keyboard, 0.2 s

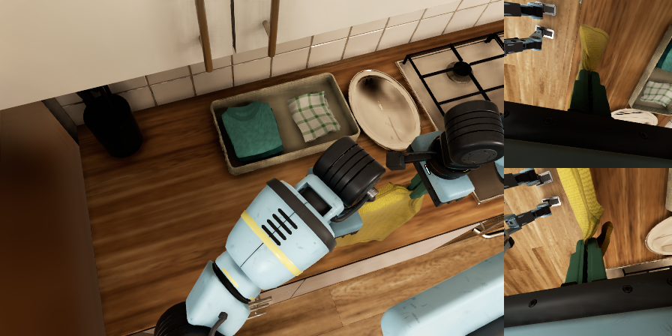R 307 674 268, 0 100 -1, -28 1 96, 2. L 129 674 211, 0 100 0, -29 0 96, 2. Base. Camera 1944, 0 91 42, 100 -1 0

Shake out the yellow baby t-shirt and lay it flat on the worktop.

R> d2 s7 e2 x2 L> d2 s7 q2 x2
